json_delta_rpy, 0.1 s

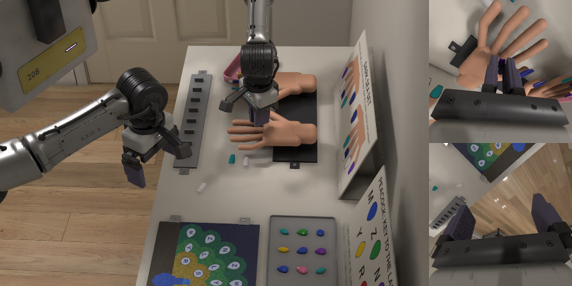R 505 -141 275, 0 0 -100, 0 -100 0, 94. L 490 253 97, 1 0 -100, -90 43 0, 12. Base. Camera 1234 -853 1232, -46 58 -67, 81 58 -6

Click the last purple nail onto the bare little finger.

{"left": {"position": {"x": -3.7, "y": -14.2, "z": 0.0}, "rotation": {"roll": 0.0, "pitch": 0.0, "yaw": -8.6}, "grip": 0.00}}
